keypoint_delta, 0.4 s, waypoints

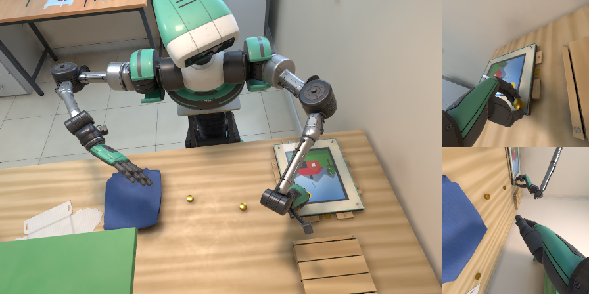R -364 732 369, -5 64 -76, 100 -1 -8, 29, tips 55 104 74, 26 142 100, 5 153 102, -18 145 97, -40 123 85. L 195 885 347, 1 100 1, -76 1 -65, 15, tips 17 -30 124, 23 -64 125, 6 -58 124, -10 -43 56, -22 -41 51. Base. Camera 922, -5 82 57, 100 6 0

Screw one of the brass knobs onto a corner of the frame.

R500500500504500500495500501t500500500i500502497m500500500r500499500l500501499 L503502501506499525493500477t500480493i498511496m500504498r500500500l500500500 B500500500
